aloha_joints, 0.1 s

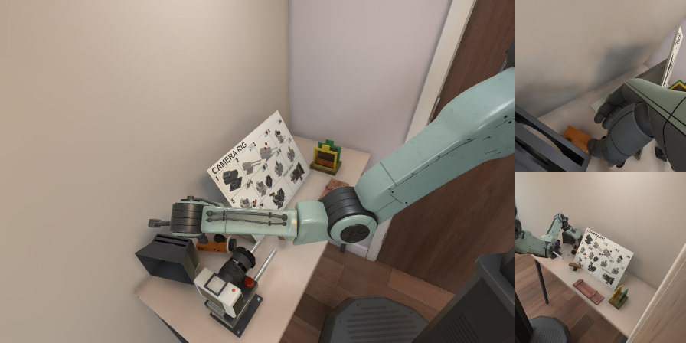R joints -89 36 66 -38 -99 97, 224 635 88, 3 14 -99, 98 -22 0, 30, tips 20 32 148, 27 80 150, 6 81 150, -16 82 145. Torso joints 673. Base. Camera -256 440 704, 78 3 -63, -4 -99 -10
[-1.550, 0.627, 1.146, -0.669, -1.736, 1.688, 0.26, 0.020, 0.032, 0.148, 0.027, 0.080, 0.150, 0.006, 0.081, 0.150, -0.016, 0.082, 0.145, 0.673, 0.000, 0.000, 0.000]

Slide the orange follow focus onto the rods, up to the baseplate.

[-1.550, 0.619, 1.081, -0.663, -1.678, 1.735, 0.26, 0.019, 0.032, 0.148, 0.027, 0.080, 0.150, 0.006, 0.080, 0.150, -0.016, 0.083, 0.145, 0.673, 0.000, 0.000, 0.000]
